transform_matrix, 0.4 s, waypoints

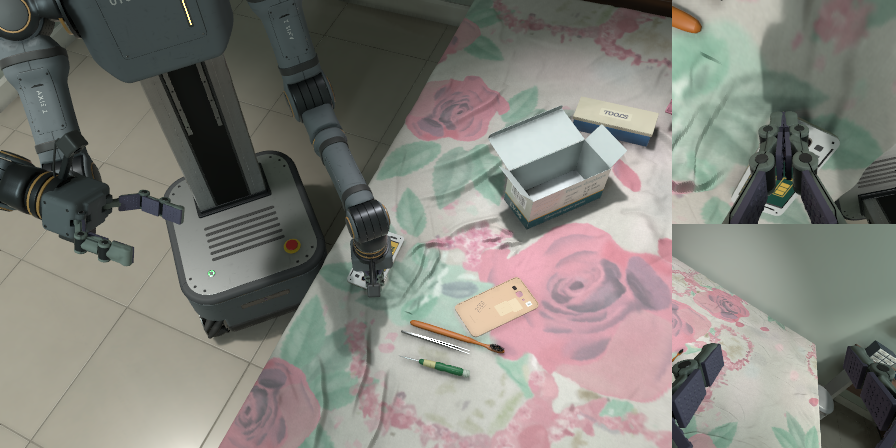R 634 -60 560, 63 76 -13, 71 -50 50, 106. L 508 242 27, 0 0 -100, -28 -96 0, 0. Camera 1153 73 1204, -57 10 -82, 32 94 -11
right matrix: -0.315 0.706 0.634 0.634 0.405 -0.505 0.763 -0.060 0.858 0.497 -0.127 0.560; gripper: 0.106
left matrix: 0.961 -0.275 0.000 0.508 -0.275 -0.961 -0.001 0.242 0.001 0.000 -1.000 0.027; gripper: 0.000

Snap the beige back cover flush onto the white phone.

right matrix: -0.315 0.706 0.634 0.634 0.405 -0.504 0.763 -0.059 0.858 0.497 -0.127 0.560
left matrix: 0.564 -0.825 -0.001 0.508 -0.825 -0.564 0.000 0.242 -0.001 0.001 -1.000 0.023
